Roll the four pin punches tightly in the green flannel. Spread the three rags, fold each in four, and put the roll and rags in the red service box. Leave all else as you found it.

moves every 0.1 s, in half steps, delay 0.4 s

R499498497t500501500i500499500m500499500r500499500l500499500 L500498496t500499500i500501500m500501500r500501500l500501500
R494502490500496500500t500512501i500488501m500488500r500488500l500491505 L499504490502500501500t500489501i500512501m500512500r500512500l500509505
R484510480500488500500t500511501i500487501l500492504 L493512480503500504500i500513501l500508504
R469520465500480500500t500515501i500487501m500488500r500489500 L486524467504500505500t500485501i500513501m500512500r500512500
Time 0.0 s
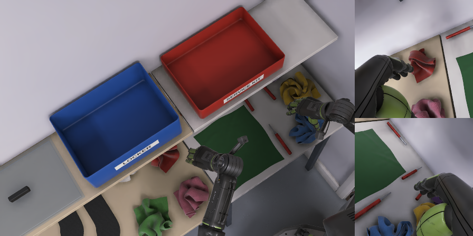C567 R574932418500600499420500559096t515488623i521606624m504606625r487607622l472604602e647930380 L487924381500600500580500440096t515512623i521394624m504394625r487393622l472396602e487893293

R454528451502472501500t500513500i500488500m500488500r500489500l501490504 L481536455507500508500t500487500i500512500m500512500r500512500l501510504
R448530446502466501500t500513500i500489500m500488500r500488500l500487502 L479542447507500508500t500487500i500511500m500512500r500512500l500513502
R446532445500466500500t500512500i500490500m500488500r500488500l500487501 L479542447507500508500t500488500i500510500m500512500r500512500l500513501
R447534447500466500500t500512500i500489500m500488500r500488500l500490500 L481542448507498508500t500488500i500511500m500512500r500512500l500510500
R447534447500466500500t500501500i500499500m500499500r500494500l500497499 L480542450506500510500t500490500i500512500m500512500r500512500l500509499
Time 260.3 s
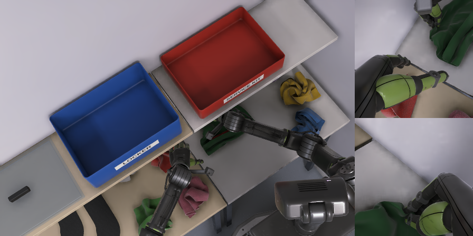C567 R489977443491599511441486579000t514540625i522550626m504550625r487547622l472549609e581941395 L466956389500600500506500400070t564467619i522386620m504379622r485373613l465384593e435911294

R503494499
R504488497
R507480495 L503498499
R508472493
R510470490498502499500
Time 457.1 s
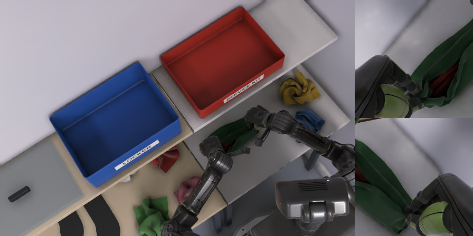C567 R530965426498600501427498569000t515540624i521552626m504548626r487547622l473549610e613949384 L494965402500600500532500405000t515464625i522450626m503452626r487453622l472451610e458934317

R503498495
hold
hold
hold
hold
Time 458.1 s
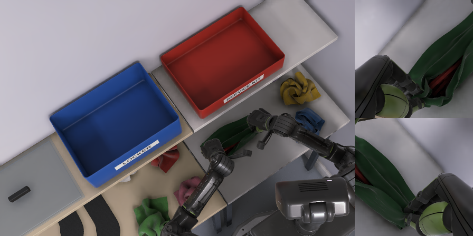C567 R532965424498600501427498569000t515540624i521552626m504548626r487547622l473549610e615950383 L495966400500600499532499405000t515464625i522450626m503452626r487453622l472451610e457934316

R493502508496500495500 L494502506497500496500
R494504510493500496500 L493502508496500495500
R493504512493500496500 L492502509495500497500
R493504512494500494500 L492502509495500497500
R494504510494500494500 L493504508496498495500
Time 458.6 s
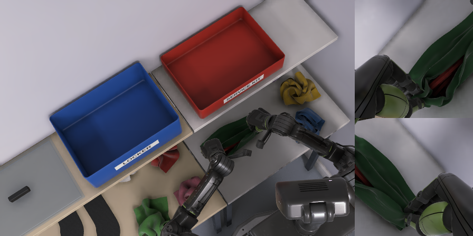C567 R531966424500600500427500569000t515540624i521552626m504548626r487547622l473549610e614949384 L495966400500600499532499405000t515464625i522450626m503452626r487453622l472451610e457934317

R495506509493500496500 L493504505496498495500
R497508510492502498500 L493506505494498494500
R497508510495504497500 L493506505494498494500
R497508510495504497500 L493508505496496495500
R497508510495502497500 L491508504496496495500
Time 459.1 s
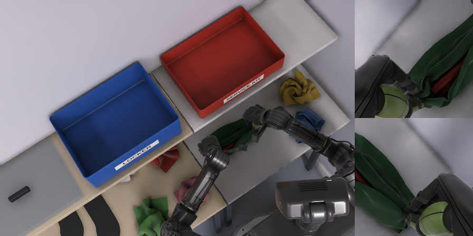C567 R530968428504600494427507568000t515540624i521552626m504548626r487547622l473549610e609948387 L492968403504600494533493406000t515464625i522450626m503452626r487453622l472451610e458933319

R499510511495502497500 L492508502496498495500
R500512509495504497500 L492508502495498497500
R501510507494504499500 L494510503495496497500
R499510506496504500500 L495510502497496496500
R499512506497504498500 L495510502497496496500
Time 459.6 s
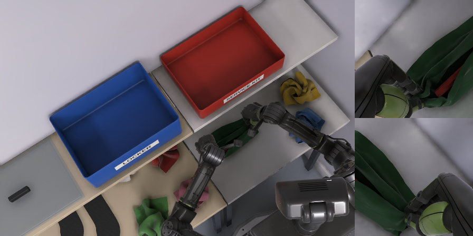C567 R529970431507599487429514569000t515540624i521552626m504548626r487547622l473549610e606947389 L490970405509599489535486407000t515464625i522450626m503452626r487453622l472451610e458932320

R500512504497502498500 L493510501497496498500
R500508504497502498500 L496506500497498498500
R501506503 L497504498
R502502501
hold
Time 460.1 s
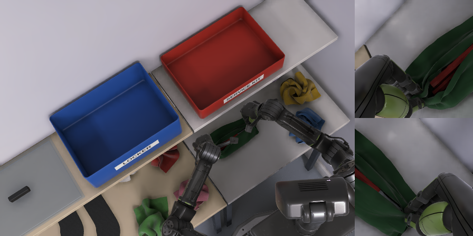C567 R528974433508598483432518571000t515540624i521552626m504548626r487547622l473549610e604947390 L489973406513598486537482409000t515464625i522450626m503452626r487453622l472451610e459933321

hold
hold
R502494497502500501500 L502494497502500501500
R503488495506500501500 L504488497505500503500
R504480493510500503500 L505482496509500508500
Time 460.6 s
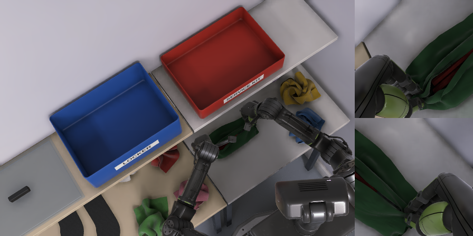C567 R528976434509598480433521571000t515540624i521552626m504548626r487547622l473549610e603947390 L488975406514598484538480410000t515464625i522450626m503453626r487453622l472451610e459933321

R503474490510498506500 L506476494510502510500
R503472490512498507500 L507474492510502510500
R504474489513498505500 L506474494511502509500
R503474490511498504500 L505474496511502509500t504463482
R501472494510498506500 L503474499509502508500
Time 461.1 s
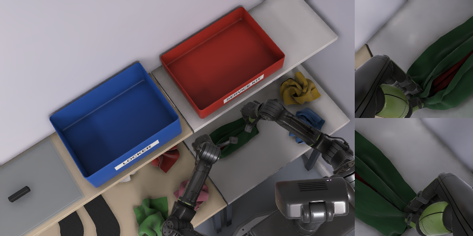C567 R529974433508598484433517572000t515540624i521552626m504548626r487547622l473549610e605947390 L488973406511599488538484409000t515464625i522450626m503453626r487453622l472451610e459933320

R500472496510498506500 L503474499509502505500
R500472496509498505500 L502472501509502505500
R498472495506500506500 L500472500507500504500
R497472496506500506500 L500474500507500504500
R497474498507498504500 L500474504507502504500
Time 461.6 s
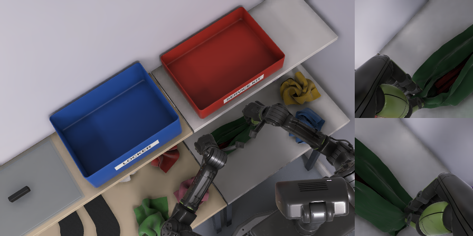C567 R529967432502600495431505572000t515540624i521552626m504548626r487547622l473549610e608948388 L489967405503600497537497407000t516464625i522450626m503452626r487453622l472451610e458933319

R497474501507498504500 L497474505507502504500e493488505
R496474503504500505500 L497474505506500501500e493488505
R494474506504500505500 L494476506506500501500
R494476506504500505500 L493476508505500503500
R495476509506500506500 L493476508505500503500
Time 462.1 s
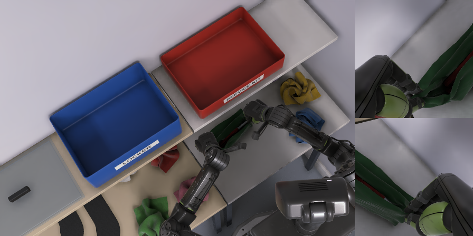C567 R528960431498600502430497571000t515541624i521552626m504548626r487547622l473549610e609948388 L489960406499600504536505407000t516464625i522450626m503452626r487453622l472451610e457932319

R495474509 L494476506506500501500
R495474509505500503500 L494476506506500501500
R493476508504500505500 L493476508505500503500
R493476508504500505500 L493478508505500503500
R495476509504500505500 L494476506506500501500
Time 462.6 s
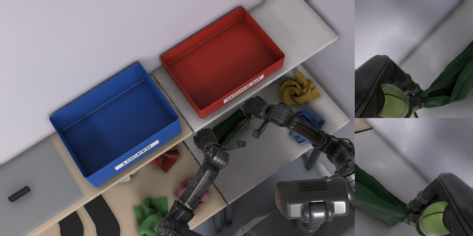C567 R527954434493600507430490571000t515541624i521552626m504548626r487547622l473549610e608947390 L488954409496599510536510407000t516464625i522450626m503452626r487453622l472451610e455929320

R495476509504500505500 L494476506506500501500
R493476508504500505500 L492476507505500503500
R494476506504500505500 L492478507505500503500
R497480505505500503500 L495480504
R498486503503500502500 L499486502504500500500
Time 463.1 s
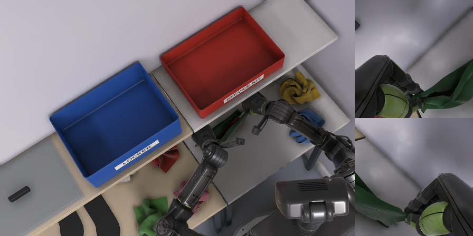C567 R525948437489599511431485570000t515541624i521552626m504548626r487547622l473549610e606945392 L486949412495599515536516408000t516463625i522450626m503452626r487453622l472451610e455928321

R497492501 L500492500
L498498499500500500500
hold
L501498498
hold
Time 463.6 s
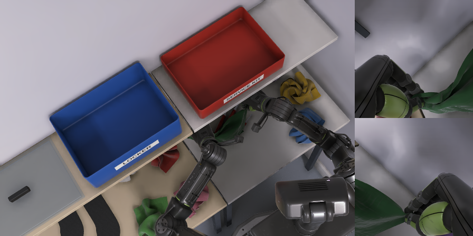C567 R523944439486598514431480570000t515541624i521552626m504548626r487547622l473549610e605944394 L484944414493598519535520409000t516463625i522450626m503452626r487453622l472451610e454926322

hold
hold
hold
hold
R506500490 L506500490
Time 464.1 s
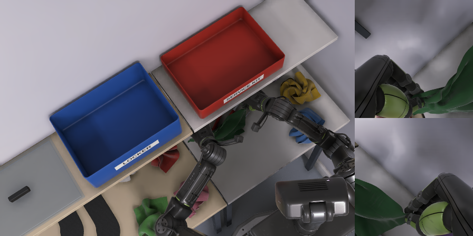C567 R523943439486598514431480570000t515541624i521552626m504548626r487547622l473549610e605944394 L484944414493598519535520409000t516463625i522450626m503452626r487453622l472451610e454926322

R512504482 L512504479498500499500
R520508472498500499500 L517508470
R524510465497500496500 L521510463496498500500e499506490
R526512462497500496500 L522512460
R526512462 L522510460497498498500
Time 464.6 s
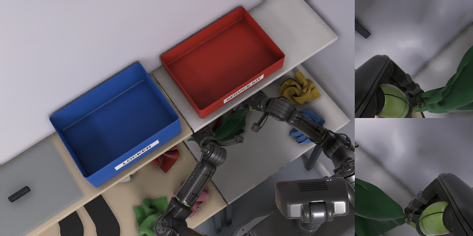C567 R524943439486598514431480570000t515541624i521552626m504548626r487547622l473549610e605944393 L485944414493598519535520409000t516463625i522450626m503452626r487453622l472451610e454926322

R526512462497502498500 L524510461497500498500
R525514464 L524510461496500500500
R525516464497500496500 L521512462496500500500
R525516464497500496500 L521516462497498498500
R523518463497500496500 L521518462495498497500
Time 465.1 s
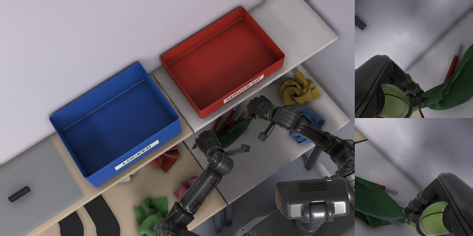C567 R530947430488598513431482570000t515541624i521552626m504548626r487547622l473549610e612947388 L490947404494598516537517409000t516463625i522450626m503452626r487453622l472451610e454929319

R522520464497502496500 L523518463
R522520464496502495500 L522518464496500500500e502510488
R522522464 L521522463496500500500e502510488
R523522467497500498500 L520522465497498498500e506514485
R521522466497500498500 L522520464497498498500e509514484
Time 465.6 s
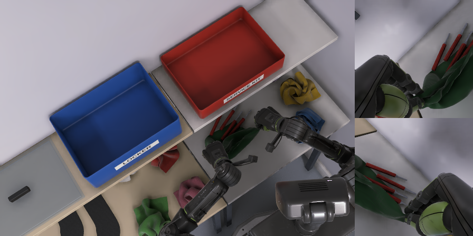C567 R536951421490599510431486571000t515541624i521552626m504548626r487547622l473549610e619949381 L496951395495599513537514408000t516463625i522450626m503452626r487453622l472451610e456933315

R521522466497500496500 L522520464497500498500
R522524464497500496500 L520522465496500500500
R522524464497502496500 L520522465497498498500
R521522466497502496500 L522522464497500498500
R521524466497500498500 L522522464496500500500
